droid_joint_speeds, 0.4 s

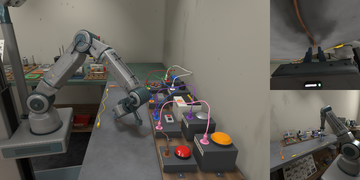R joints 4 38 -35 99 32 96 6, 433 -126 28, -36 60 -71, -86 -52 0, 19. Torso joints 344. Camera 366 -942 495, 17 91 -37, 98 -19 0

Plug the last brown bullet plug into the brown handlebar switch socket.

[0.00, 0.02, 0.02, 0.05, 0.01, -0.06, -0.02, 0.83, 0.000]
